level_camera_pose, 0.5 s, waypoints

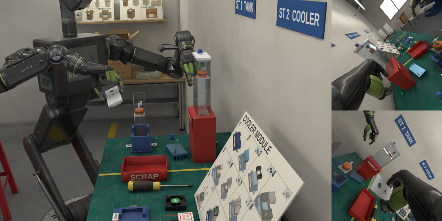R -193 343 1263, 40 89 -21, 92 -38 14, 28, tips 14 17 124, 14 76 125, 7 45 62, -10 43 56, -22 41 51. L 85 368 1493, 15 94 -30, -4 31 95, 16, tips 15 -25 124, 15 -68 125, 6 -44 75, -10 -40 66, -22 -39 59. Base. Camera 1389, -1 31 95, 100 3 0
R452586566540589479592462514028t500500500i500500500m500500500r500500500l500500500 L521592623515594470496531595016t500500500i500500500m500500500r500500500l500500500 B500500500

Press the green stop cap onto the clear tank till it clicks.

R452586566540589479592463514013t501520496i503480496l501500500 L541607622504599485467516593016
